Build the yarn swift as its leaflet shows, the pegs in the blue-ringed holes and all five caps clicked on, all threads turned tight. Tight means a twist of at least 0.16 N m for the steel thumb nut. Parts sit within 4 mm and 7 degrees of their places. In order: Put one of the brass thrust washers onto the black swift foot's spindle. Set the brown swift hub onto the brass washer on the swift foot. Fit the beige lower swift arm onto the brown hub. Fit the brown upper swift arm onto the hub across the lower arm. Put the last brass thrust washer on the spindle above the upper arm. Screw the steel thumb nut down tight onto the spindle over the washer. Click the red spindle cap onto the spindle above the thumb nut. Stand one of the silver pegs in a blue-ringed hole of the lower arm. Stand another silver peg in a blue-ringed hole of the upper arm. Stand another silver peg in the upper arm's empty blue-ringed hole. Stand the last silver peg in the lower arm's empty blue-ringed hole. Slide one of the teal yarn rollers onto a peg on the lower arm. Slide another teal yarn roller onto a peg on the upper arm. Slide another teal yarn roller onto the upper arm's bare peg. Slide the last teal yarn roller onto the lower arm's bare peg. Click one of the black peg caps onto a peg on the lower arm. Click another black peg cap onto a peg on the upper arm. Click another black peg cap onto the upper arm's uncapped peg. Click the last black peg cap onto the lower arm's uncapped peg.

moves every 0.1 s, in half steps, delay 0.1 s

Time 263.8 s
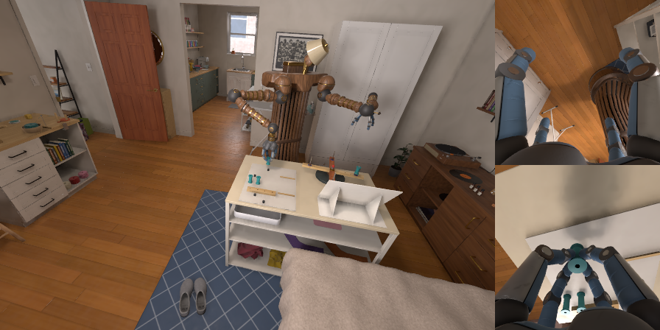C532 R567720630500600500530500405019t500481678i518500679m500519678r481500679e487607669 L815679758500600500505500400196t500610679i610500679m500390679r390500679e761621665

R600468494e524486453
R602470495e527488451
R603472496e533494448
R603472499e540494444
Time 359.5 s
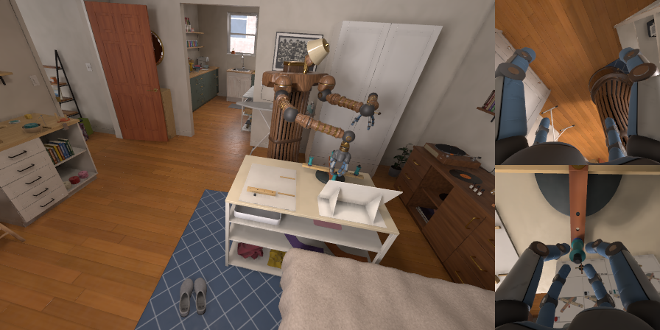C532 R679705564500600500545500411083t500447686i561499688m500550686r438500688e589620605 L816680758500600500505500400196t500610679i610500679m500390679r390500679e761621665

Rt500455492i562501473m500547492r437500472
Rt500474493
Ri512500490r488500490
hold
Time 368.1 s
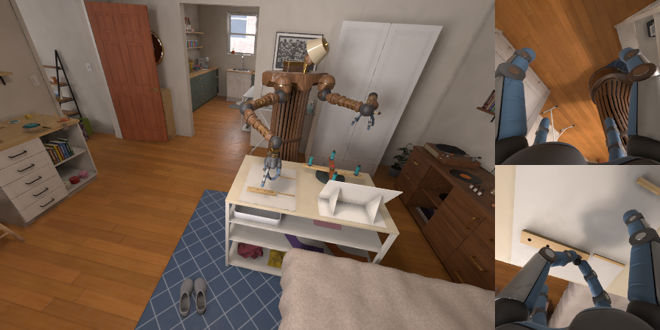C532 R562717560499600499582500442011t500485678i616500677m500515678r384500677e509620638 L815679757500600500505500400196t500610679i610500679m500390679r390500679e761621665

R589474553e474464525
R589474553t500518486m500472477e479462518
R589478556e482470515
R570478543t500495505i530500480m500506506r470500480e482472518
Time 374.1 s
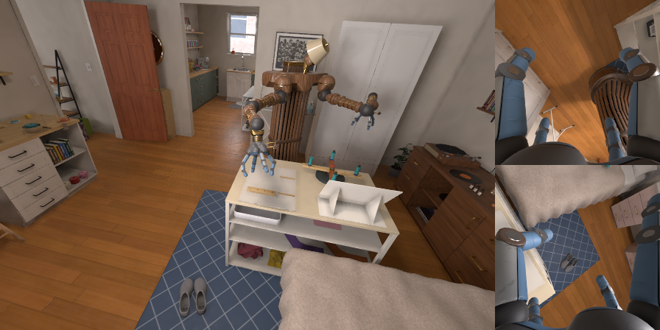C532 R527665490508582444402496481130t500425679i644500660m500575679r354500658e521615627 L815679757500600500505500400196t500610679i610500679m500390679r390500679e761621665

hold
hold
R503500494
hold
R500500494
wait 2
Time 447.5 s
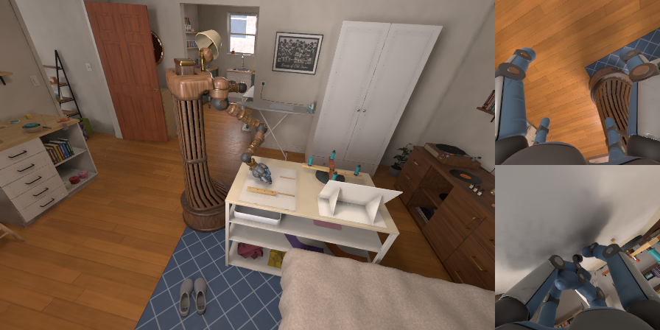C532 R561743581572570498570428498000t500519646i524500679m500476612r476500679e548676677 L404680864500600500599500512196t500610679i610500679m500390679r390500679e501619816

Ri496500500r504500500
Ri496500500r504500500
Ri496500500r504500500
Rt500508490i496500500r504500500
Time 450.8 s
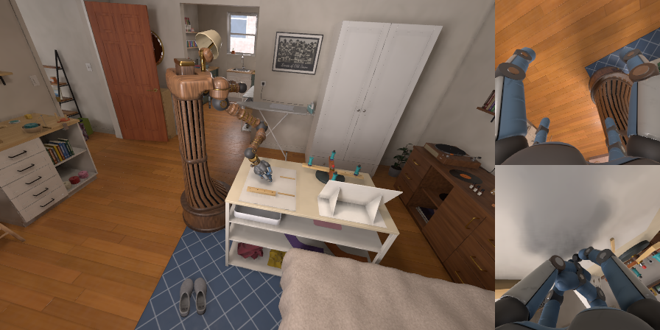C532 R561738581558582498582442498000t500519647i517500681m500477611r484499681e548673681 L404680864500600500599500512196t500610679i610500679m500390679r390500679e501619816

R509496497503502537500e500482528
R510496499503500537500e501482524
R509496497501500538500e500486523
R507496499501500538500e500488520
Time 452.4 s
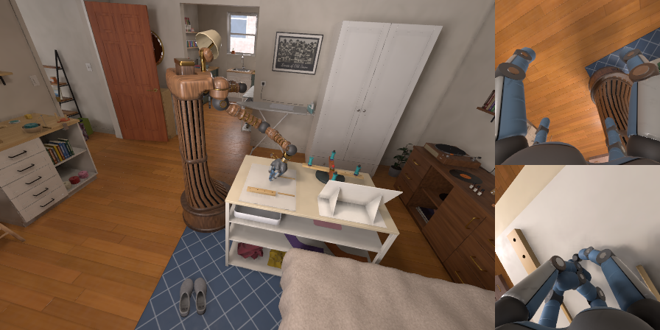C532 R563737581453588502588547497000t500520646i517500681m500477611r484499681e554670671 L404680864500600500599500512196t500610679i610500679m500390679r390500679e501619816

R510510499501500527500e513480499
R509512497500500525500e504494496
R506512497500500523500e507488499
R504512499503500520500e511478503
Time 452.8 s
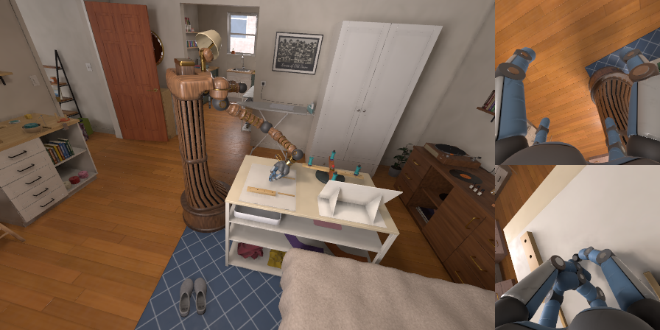C532 R563738581437578502578563497000t500519647i517500681m500477611r484499681e557668665 L404680864500600500599500512196t500610679i610500679m500390679r390500679e501619816

R504514499501500516500e506486506
R507516499500500511500e499498510
R507516499e496500518
R504516499e496500524
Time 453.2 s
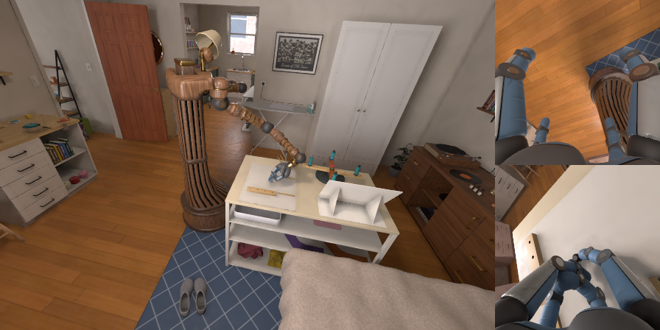C532 R563740581431572502572569497000t500519646i517500681m500477611r484499681e558667660 L404680864500600500599500512196t500610679i610500679m500390679r390500679e501619816

R504514499e496498527
hold
hold
R503506497
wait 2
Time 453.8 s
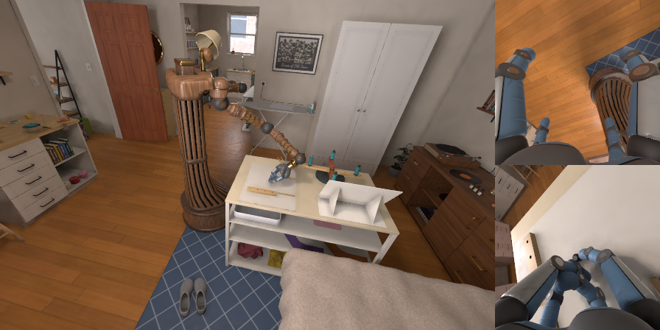C532 R563741581431572502572569497000t500519647i517500681m500476610r484499681e558667660 L404680864500600500599500512196t500610679i610500679m500390679r390500679e501619816

hold
R504506499
R504508499
R504510499
R504510499500500503500
R504510499
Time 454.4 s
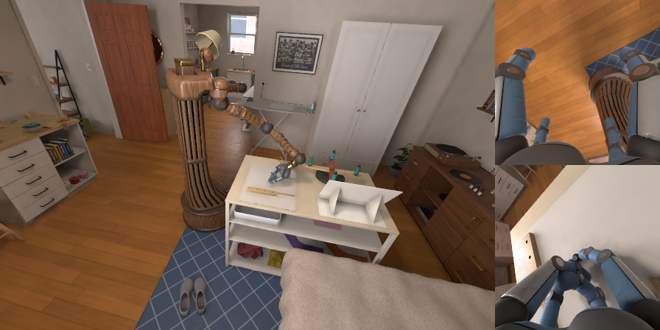C532 R563742581431572502572569497000t500520646i517500681m500477611r484499681e558668660 L404680864500600500599500512196t500610679i610500679m500390679r390500679e501619816

hold
R504508496
R504510496
R504510499
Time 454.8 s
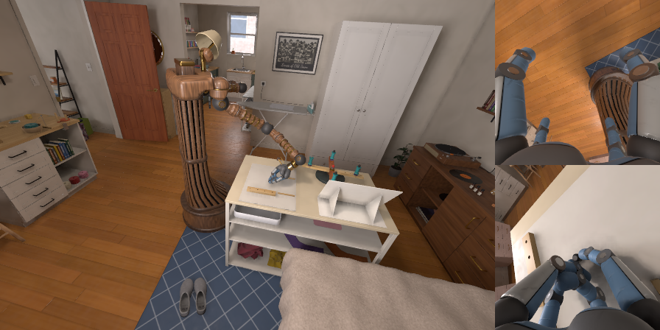C532 R563743581430571502571570497000t500519647i517500681m500477611r484499681e558668659 L404680864500600500599500512196t500610679i610500679m500390679r390500679e501619816

R504510499
R504510499
R504504499t500508490m500498501
Rt500508490
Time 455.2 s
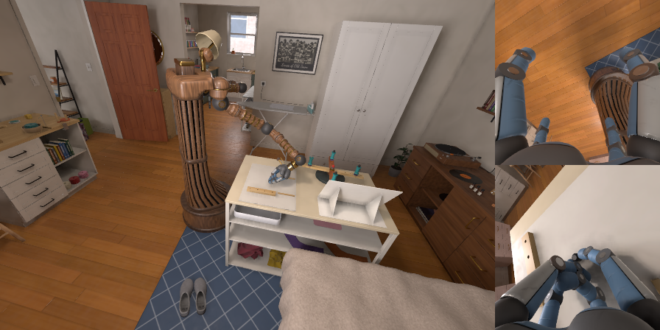C532 R563743581430571502571570497000t500520646i516498681m500477611r484498681e558668659 L404680864500600500599500512196t500610679i610500679m500390679r390500679e501619816

hold
hold
Rt500508490m500498500
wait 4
R503504497
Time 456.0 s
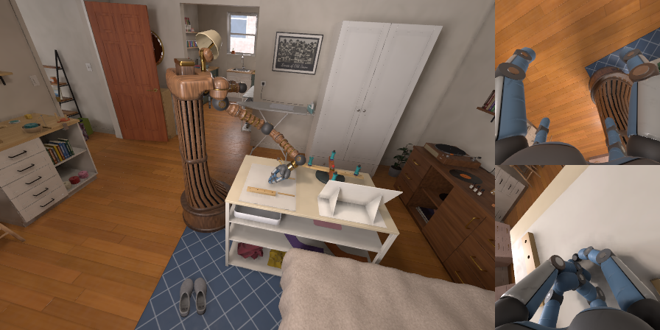C532 R563743581430572502571570497000t500520647i516499681m500477610r484499681e558668659 L404680864500600500599500512196t500610679i610500679m500390679r390500679e501619816

hold
hold
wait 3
R506506497
hold
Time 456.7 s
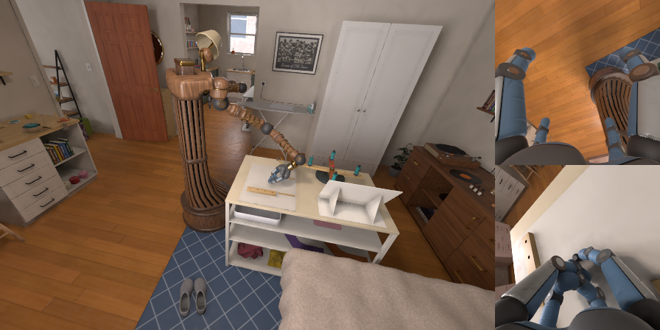C532 R563743581430572502571570497000t500520647i517500681m500477610r484499681e558668659 L404680864500600500599500512196t500610679i610500679m500390679r390500679e501619816

hold
R504506499i504500500r496500500
hold
Rt500508490
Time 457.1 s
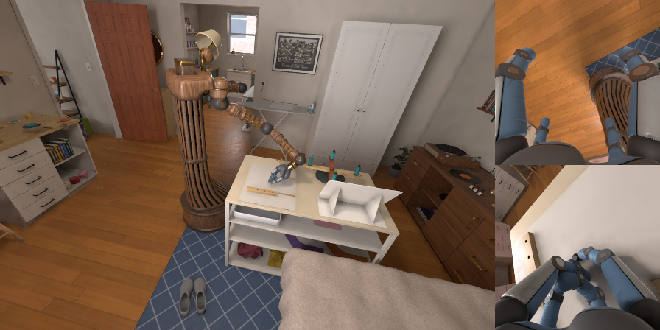C532 R563743581430572502571570497000t500520646i518499681m500477610r482499681e558668659 L404680864500600500599500512196t500610679i610500679m500390679r390500679e501619816

Ri504500500r496500500
Ri504500500r495500501
Rt500508490i505500501m500498500
hold
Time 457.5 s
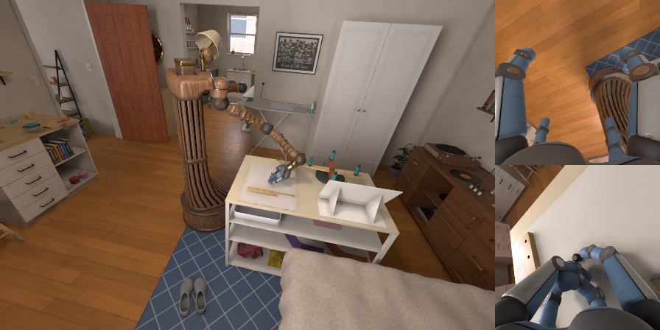C532 R563743581430572502571570497000t500520646i522499681m500477610r478499681e558668659 L404680864500600500599500512196t500610679i610500679m500390679r390500679e501619816

Ri502500501r497501501
Ri502501501r496501501
hold
Ri501502501r497502501
Ri500502501r499502501
R507504499i499502501r502502501
R517496497t500508487r504502500
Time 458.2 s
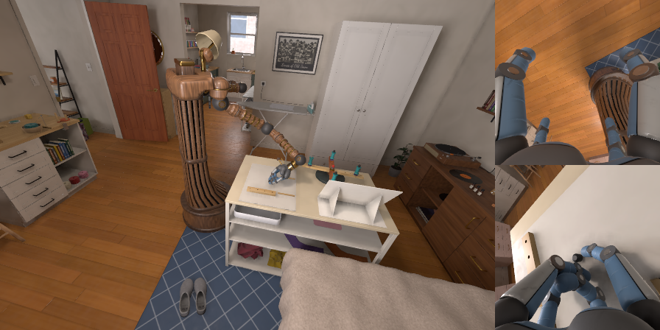C532 R563742581430571502571570497000t500519648i524499682m500477609r475499683e558668659 L404680864500600500599500512196t500610679i610500679m500390679r390500679e501619816

R527488496501500499500t500508488i500502500r505502499
R524478496501500493500t500508490i504499500r497499500
R516474499499500487500t500508490r496499500
R508480500497500483500i504499500
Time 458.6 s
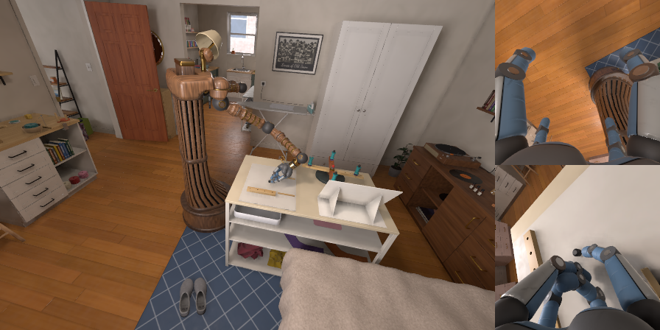C532 R567738581434575503575566497000t500520646i526500682m500477609r475500682e560665660 L404680864500600500599500512196t500610679i610500679m500390679r390500679e501619816

Rt500508490i504500500r496500500
Ri504500500r496500500
Rm500498501r496500500
Ri501500499r497500500
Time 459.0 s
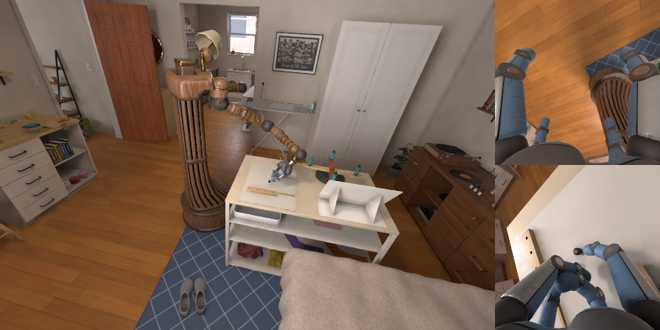C532 R567736581438578502578562497000t500520648i530500682m500477609r471500682e559664663 L404680864500600500599500513196t500610679i610500679m500390679r390500679e501619816

R503502500500500497500t500508487r498500499
R500492500500500489500t500508489i499500499r500500499 L503502500
R500484500500500480500t500508490i498500499r501500499
R499482499499500473500t500508490i498500499r502500499
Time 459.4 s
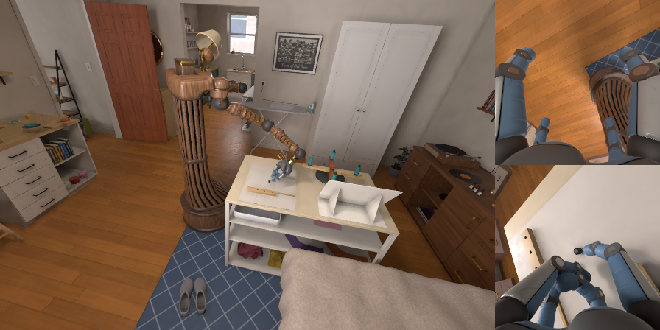C532 R567734581444583502583556497000t500520646i530500681m500477609r470500681e559663667 L404680864500600500599500512196t500610679i610500679m500390679r390500679e501619817

R496484499499500467500i498500499r502500499
R493486499499500467500t500508490i499500499r502500499
R492488500499500467500i499500499r502500499e493472558
R490492499499500467500i499500499r501500499e493472555
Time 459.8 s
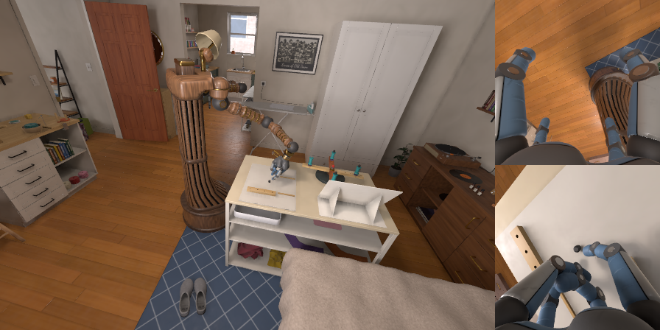C532 R566731581467594502594533496000t500520647i528500680m500477609r472500680e559659676 L404680864500600500599500513196t500610679i610500679m500390679r390500679e501619817

R490494499499500470500e493476547
R489496497497500475500t500508487e493480541
R490496499499500476500t500508489
R489500500500500480500t500508490
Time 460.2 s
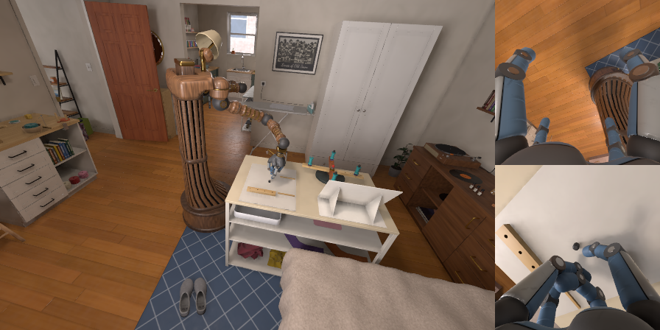C532 R563729581488599500599512496000t500520646i527500679m500477609r473500679e558656681 L404680864500600500599500512196t500610679i610500679m500390679r390500679e501619816

R489500500500500483500t500508490
R489502500500500486500
R490502499499500490500t500508490
R496504499500500494500
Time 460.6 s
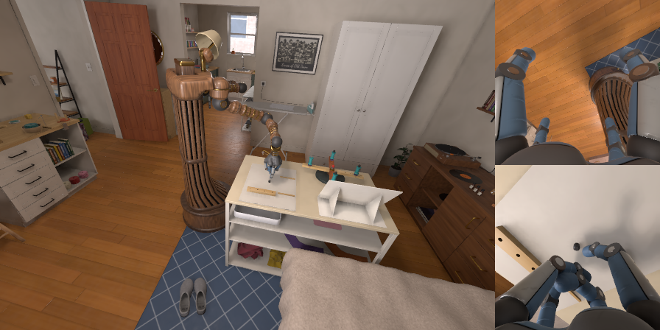C532 R561728581499600500600501496000t500520647i527500679m500477609r473500679e557655682 L404680864500600500599500512196t500610679i610500679m500390679r390500679e501619816

hold
hold
Rt500502497i494500500m500501514r506500500
Rt500462529i499500500m500549570r501500500
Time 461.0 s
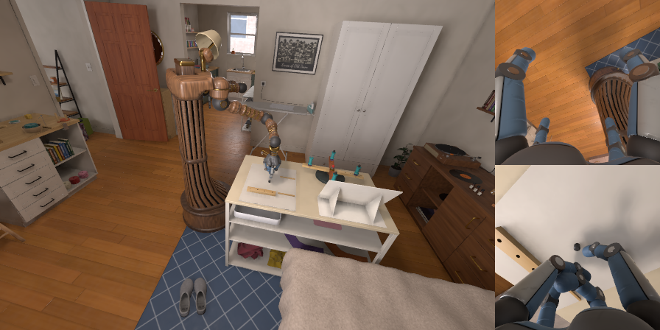C532 R560728581500600500600500496000t500519647i526500679m500476610r474500679e557655682 L404680864500600500599500512196t500610679i610500679m500390679r390500679e501619816

Rt500452531i506500500m500552567r494500500
Rt500454521i514500500m500551553r487500500
Rt500475505i517500500m500544519r483500500
Rt500481501i518500500m500523505r482500500
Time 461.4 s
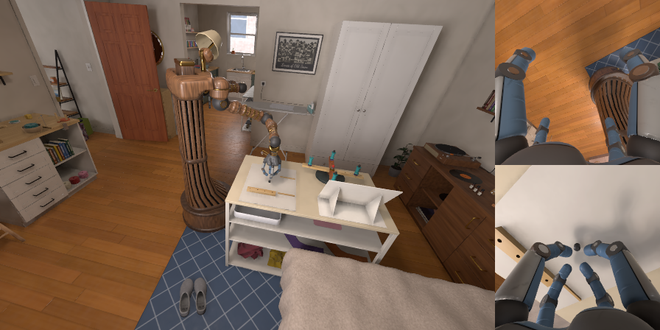C532 R560728581500600500600500496044t500465680i536500679m500529676r464500679e557655682 L404680864500600500599500512196t500610679i610500679m500390679r390500679e501619816

Rt500483500i518500500m500526503r482500500
Rt500485499i519500500m500522501r482500500
Rt500483500i519500500m500522501r482500500
Rt500480500i518500500m500520500r481500500
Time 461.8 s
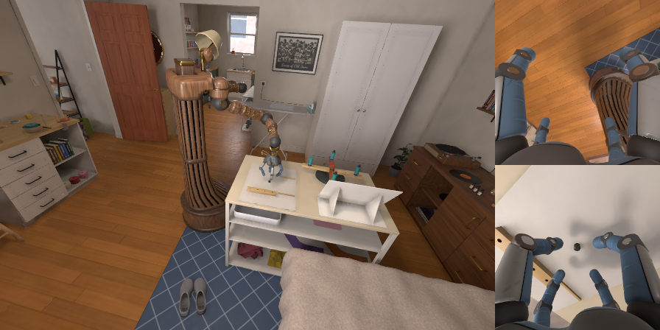C532 R560728581500600500600500496094t500444679i559500679m500558679r442500679e557655682 L404680864500600500599500512196t500610679i610500679m500390679r390500679e501619816

Rt500479500i518500500m500519500r481500500
R503498497500502500500t500511500i490500500m500489500r511500500
R503484497500506500500t500512499i488500499m500488499r512500499
R504476499500510500500i488500499r511500499
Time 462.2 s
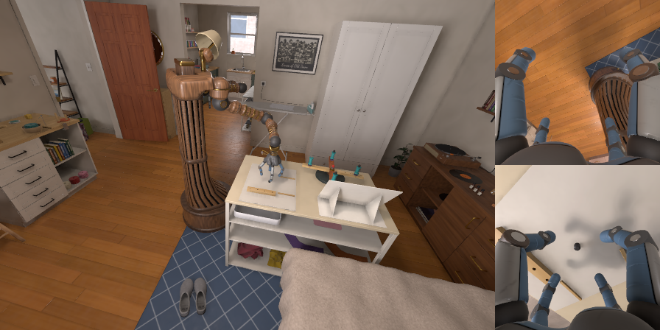C532 R560726581500600500600500494099t500441679i561500679m500560679r440500680e558654682 L404680864500600500599500512196t500610679i610500679m500390679r390500679e501619816

R504474499499514501500t500506499i491500499m500492499r508500499
R501480499500516503500t500511500i488500500m500488500r511500500
R501494499501516501500t500511500i489500500m500489500r512500500
R504514499500514500500t500511500i489500500m500489500r512500500e500480517
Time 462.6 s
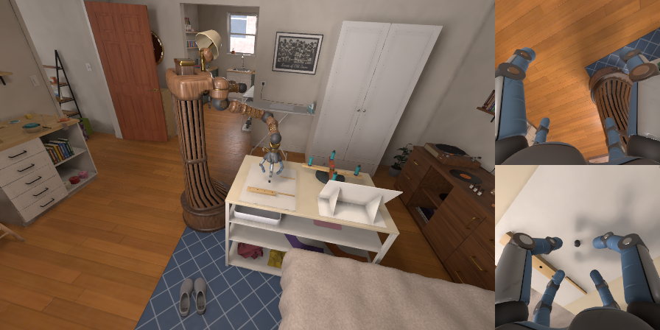C532 R560722581500600500598500483077t500452679i549500679m500549679r451500679e559651682 L404680864500600500599500512196t500610679i610500679m500390679r390500679e501619816

R504532499t500511500i489500500m500489500r512500500
R503538497t500511500i489500500m500489500r512500500
R503536497t500511500i488500500m500488500r512500500
R503528500500502500500t500511500i488500500m500488500r512500500
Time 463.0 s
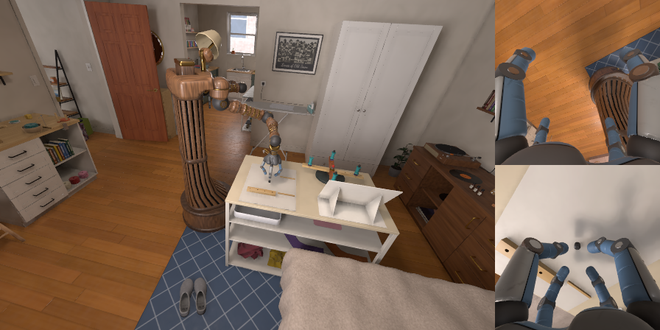C532 R560728581500600500598500480050t500466679i536500679m500536679r465500679e558653682 L404680864500600500599500512196t500610679i610500679m500390679r390500679e501619816

R503520500t500504500i495500500m500495500r504500500
R503514497t500505498i492500497m500492497r509500497
R503510497t500501500i498500500m500498500r503500500
Rt500502500i497500499m500497499r504500499
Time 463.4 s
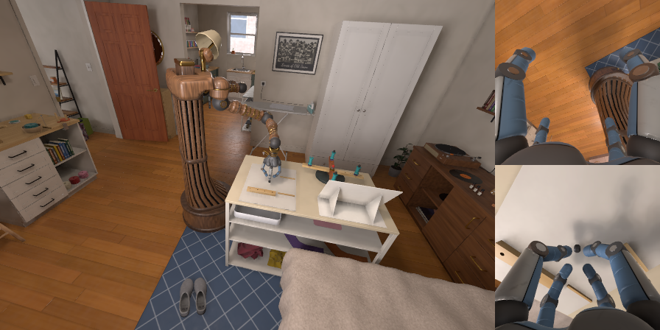C532 R560731581500600500598500479034t500473678i527500678m500527678r474500678e558654682 L404680864500600500599500512196t500610679i610500679m500390679r390500679e501619816

Rt500508496i488500494m500488494r512500494
Rt500500501i500500501m500500501r501500501
Rt500501500i500500501m500499500r501500500
Rt500506497i492500496m500492496r509500495
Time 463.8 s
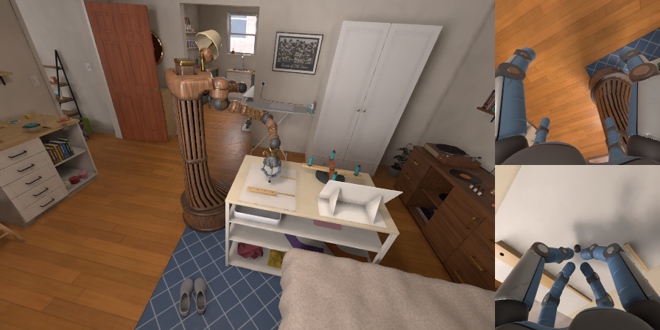C532 R560731581500600500598500479029t500475678i524500677m500524677r478500677e558654682 L404680864500600500599500512196t500610679i610500679m500390679r390500679e501619816

Rt500499501i501500501m500502501r499500501
Rt500504499i494500498m500494498r506500498
R501504499t500508496i488500494m500488494r512500494
Rt500497502i505500503m500505503r493500503
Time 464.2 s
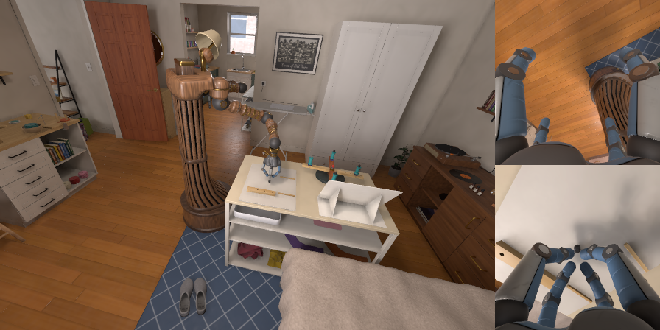C532 R560731581500600500598500479014t500482675i516500674m500515673r486500674e558654682 L404680864500600500599500512196t500610679i610500679m500390679r390500679e501619816

R503504500
hold
hold
R503514497
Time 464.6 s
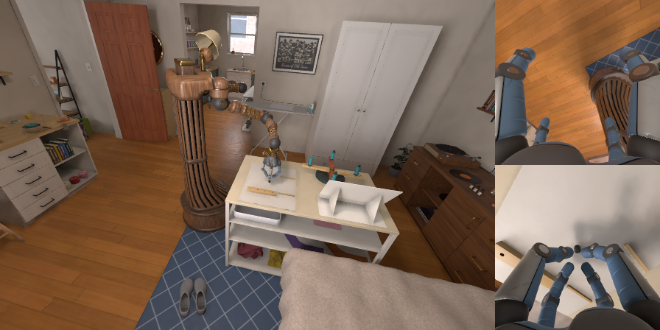C532 R560731581500600500598500479030t500475679i525500679m500525678r475500679e558654682 L404680864500600500599500512196t500610679i610500679m500390679r390500679e501619816

R504526499
R504536499
R506540497e491504514
R503536497e493502516
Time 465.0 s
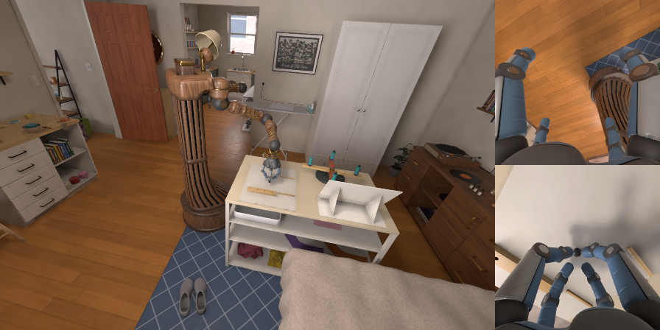C532 R561737581500600500598500479031t500475679i525500679m500525679r475500679e557657682 L404680864500600500599500512196t500610679i610500679m500390679r390500679e501619816

R501530499e493500516
R501524499
R504518499
R504516499
